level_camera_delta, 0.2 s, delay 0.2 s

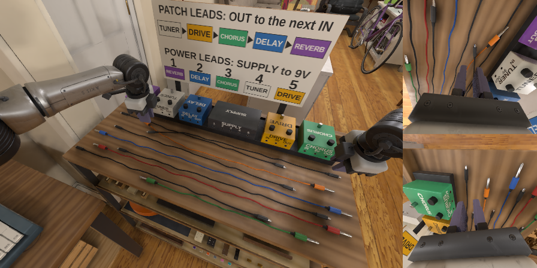R 383 410 272, 6 97 24, -17 25 -95, 17. L -191 410 467, 1 100 6, 21 -6 98, 17. Base. Camera 517, 0 73 68, 100 0 0

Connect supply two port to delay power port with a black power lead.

R526515503504519501500 L505513515502476499500 B500500500
